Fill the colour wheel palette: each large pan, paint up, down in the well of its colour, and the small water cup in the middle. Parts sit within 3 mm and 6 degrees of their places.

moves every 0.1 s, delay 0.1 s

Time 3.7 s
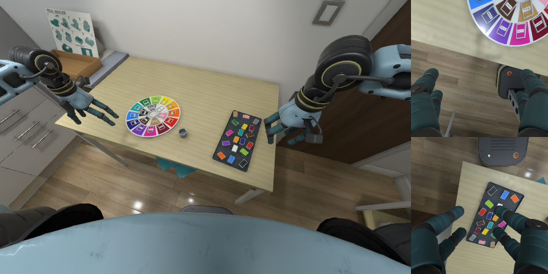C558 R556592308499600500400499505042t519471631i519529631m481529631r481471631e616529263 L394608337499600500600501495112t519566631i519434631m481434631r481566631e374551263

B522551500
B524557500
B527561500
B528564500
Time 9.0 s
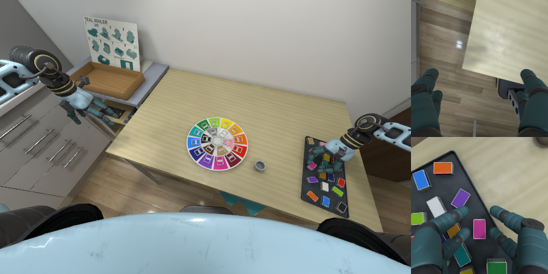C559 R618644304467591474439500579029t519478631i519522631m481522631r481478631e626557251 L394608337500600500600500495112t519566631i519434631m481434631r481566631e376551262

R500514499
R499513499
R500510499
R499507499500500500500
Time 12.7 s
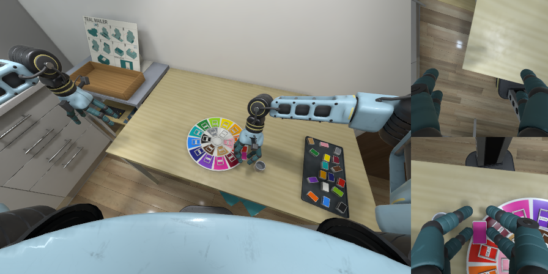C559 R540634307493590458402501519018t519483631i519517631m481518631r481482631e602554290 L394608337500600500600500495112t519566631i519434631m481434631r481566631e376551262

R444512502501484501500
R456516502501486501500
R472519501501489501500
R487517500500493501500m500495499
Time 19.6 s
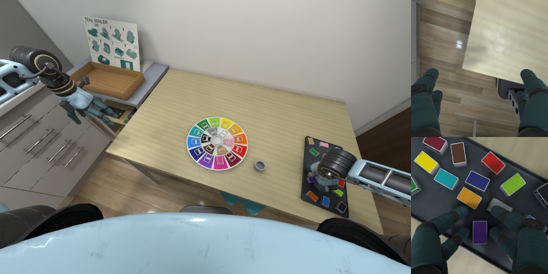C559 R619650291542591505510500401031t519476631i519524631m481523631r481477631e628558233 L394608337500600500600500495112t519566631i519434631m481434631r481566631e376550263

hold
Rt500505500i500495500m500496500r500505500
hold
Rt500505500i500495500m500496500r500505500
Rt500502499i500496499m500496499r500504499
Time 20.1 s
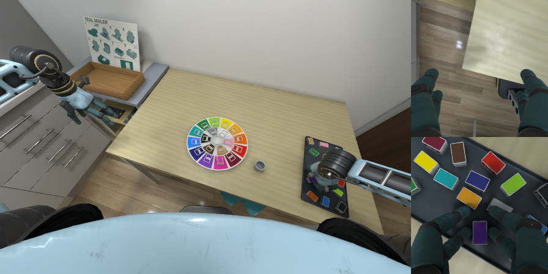C559 R619650291542591505510500401023t519481631i519520631m481520631r481481631e628558233 L394608337500600500600500495112t519566631i519434631m481434631r481566631e376550263

Rt500510496i500484494m500484494r500516494
Rt500503499i500495498m500495498r500506498
Rt500508498i500488496m500485495r500515495
Rt500511496i500484492m500476490r500524489
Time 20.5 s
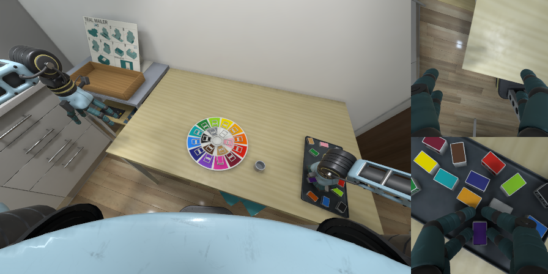C559 R619650291542591505510500401007t519487629i519510628m481518630r481483630e628558233 L394608337500600500600500495112t519566631i519434631m481434631r481566631e376550263

Rt500509496i500487494m500479491r500522490
Rt500491504i500512505m500500501r500499501
R500495499t500491504
R500488499
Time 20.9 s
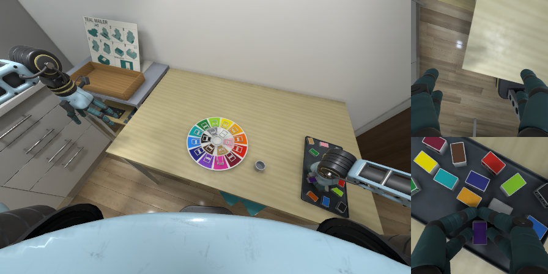C559 R619650291542591505510500401004t519488629i519508628m481518631r481483631e628558233 L394608337500600500600500495112t519566631i519434631m481434631r481566631e376550263

R495479503500499500500
R488470509500496500500m500498500
R475468518500493500500
R463472527500490500500m500497500r500502500
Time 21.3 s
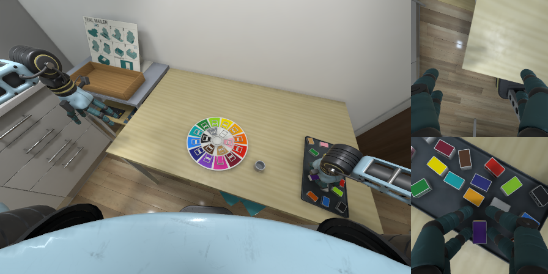C559 R616642293542591506513500401017t519483631i519516631m481518632r481482632e627557231 L394608337500600500600500495112t519566631i519434631m481434631r481566631e376550263

R452480534500487500500r500502499
R445486536500485500500m500497499
R441490534500484500500r500503499
R439493531500484500500
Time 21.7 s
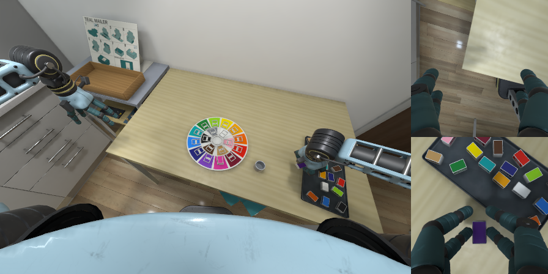C559 R600635304541591512528500404017t519483631i519516631m481518632r481482631e627557243 L394608337500600500600500495112t519566631i519434631m481434631r481566631e376550263

R438495529500484500500m500497499
R437497526500484500500r500504499
R436498523500484501500e470500559
R435498519500483501500e465502555
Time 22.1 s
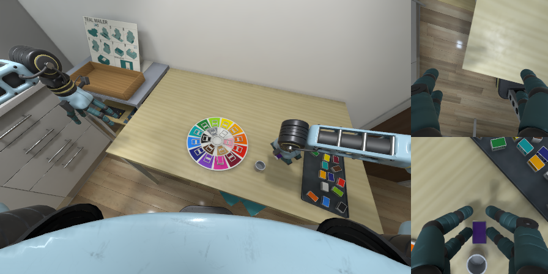C559 R579634314539590519545499411017t519483631i519516631m481518632r481482631e621558265 L394608337500600500600500495112t519566631i519434631m481434631r481566631e376550262

R434498516501483501500m500496498r500504499e462501551
R433499513501483501500
R432500510501484501500r500505498
R432501507500484501500
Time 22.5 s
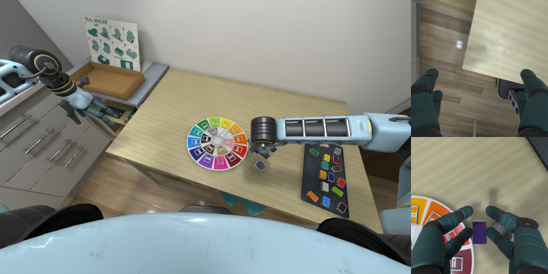C559 R559633320534590525560500420017t519483631i519516631m481517631r481482631e609558283 L394608337500600500600500495112t519566631i519434631m481434631r481566631e376550262

R432501503500484501500
R432502500500484501500
R432503497500484501500r500505499
R433506494500484501500m500495499
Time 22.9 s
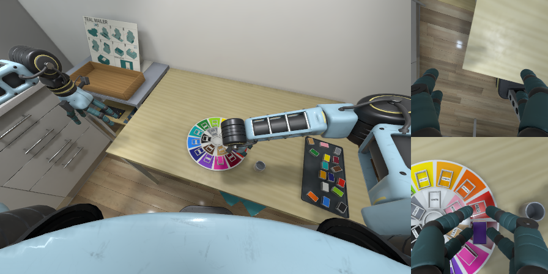C559 R535634322529590531574500432017t519483631i519516631m481518631r481483631e592561296 L394608337500600500600500495112t519566631i519434631m481434631r481566631e376550262

R436508491500484501500
R443512490501484501500
R455515491501486501500
R471517493501489501500
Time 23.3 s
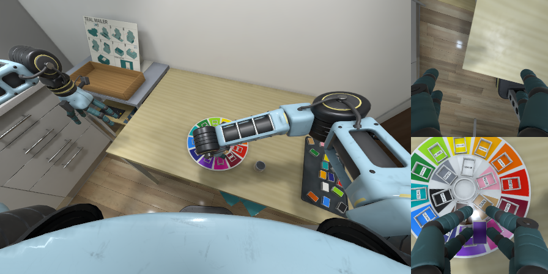C559 R511637319522590536586499449017t519483631i519516631m481518631r481483631e574565302 L394608337500600500600500495112t519566631i519434631m481434631r481566631e376550262

R485515496500493501500m500494498
hold
hold
Rr500506498
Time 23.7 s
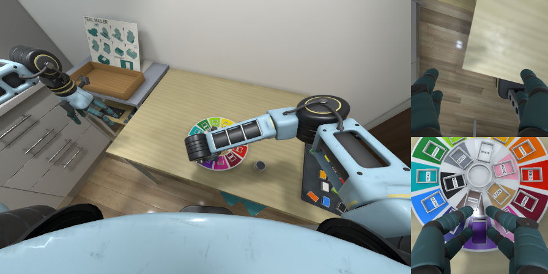C559 R505642318519591538590500456017t519483631i519516631m481518631r481482631e567568303 L395608337500600500600500495112t519566631i519434631m481434631r481566631e376550262

hold
hold
Rm500494498
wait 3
R502505500m500493498
R502510500
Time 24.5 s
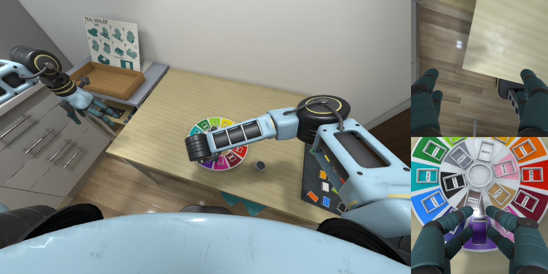C559 R505642318518591538590500456017t519483631i519516631m481517631r481483631e567568303 L394608337500600500600500495112t519566631i519434631m481434631r481566631e376550262

R502513500
R501512499r500507498
R501509500
R501506499
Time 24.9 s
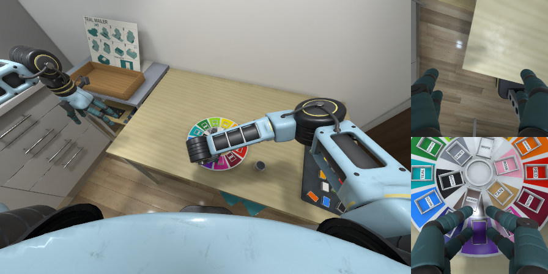C559 R505646318519591538590500456017t519483631i519516631m481517631r481483631e567570302 L394608337500600500600500495112t519566631i519434631m481434631r481566631e376550262

R501503499
hold
hold
hold
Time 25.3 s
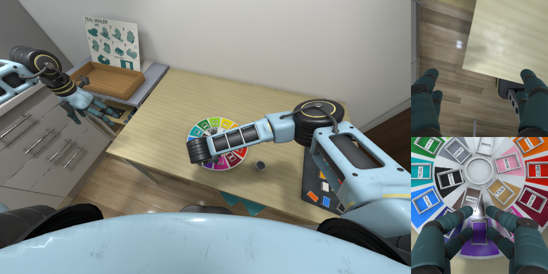C559 R505647318518591538590500456017t519483631i519516631m481517631r481483631e567571302 L394608337500600500600500495112t519566631i519434631m481434631r481566631e376550262

Rt500493500i500507500m500500499r500500498
Rm500501499r500498498
Rm500502499
Rm500503499r500498499
Rm500504500r500497501
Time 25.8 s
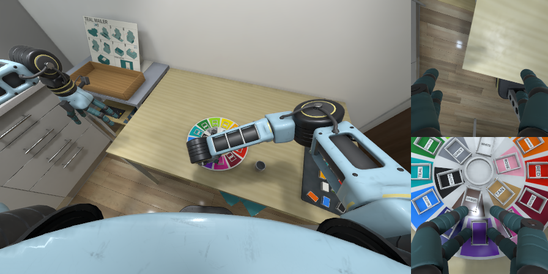C559 R505647318518591538590500456030t519477631i519523631m481519630r481481630e567571302 L394608337500600500600500495112t519566631i519434631m481434631r481566631e376550262

Rm500504501r500496501
Rr500497501
Rr500498501
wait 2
R501496499
R501489499
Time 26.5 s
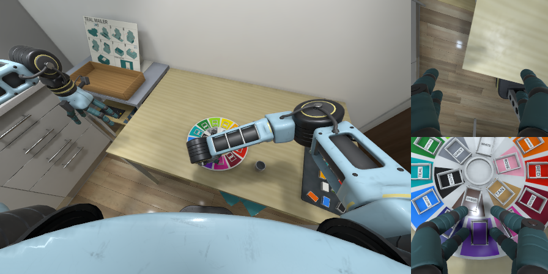C559 R505647318518591538590500456031t519476631i519523631m481523631r481476631e567571302 L394608337500600500600500495112t519566631i519434631m481434631r481566631e376550262

R507481500500499500500
R518474500500496500500
R533474502500493500500e537474498
R548479502500490500500e552475491
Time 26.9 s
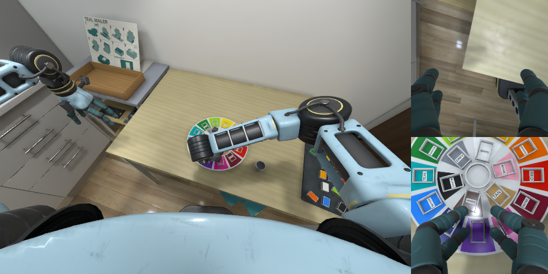C559 R507642319518591538591500458031t519476631i519523631m481523631r481476631e570568302 L395608337500600500600500495112t519566631i519434631m481434631r481566631e376550262

R559487503500487500500e561474483
R564492503500485499500e566479474
R565495503500484499500e568480465
R564496502500484499500e565483457
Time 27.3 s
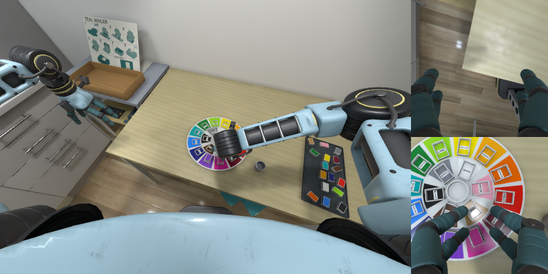C559 R525636320512591541596501471031t519476631i519523631m481523631r481476631e590559298 L394608337500600500600500495112t519566631i519434631m481434631r481566631e376550262

R564497502500484500500
R564498502500484500500
R564499503500485500500
R564499503500485500500e545502427
